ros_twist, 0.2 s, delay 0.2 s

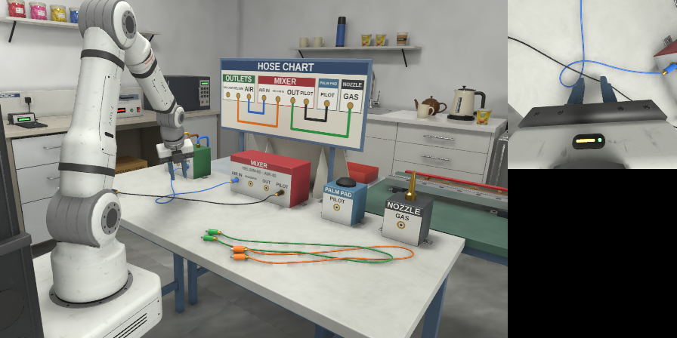R 539 164 92, 31 16 -94, 75 -65 14, 30. Base. Camera -392 -636 450, 85 46 -27, 49 -87 2

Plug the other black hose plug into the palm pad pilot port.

twist: {linear: {x: -0.094, y: 0.271, z: -0.008}, angular: {x: 0.24, y: 0.14, z: 0.94}}
gripper: {position: 0.030}
cmd_vel: {linear: {x: 0.000, y: 0.000}, angular: {z: 0.00}}
